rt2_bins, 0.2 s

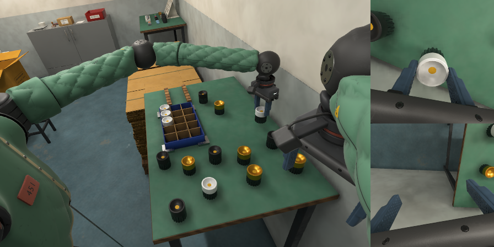R 655 -380 318, 0 0 -100, 0 100 0, 110. L 967 68 95, 0 0 -100, 1 100 0, 49. Base. Camera 395 -490 638, 29 74 -61, 89 -44 -12

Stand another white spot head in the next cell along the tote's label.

0 127 128 128 128 128 128 0 100 140 147 128 127 136 164 128 128 128
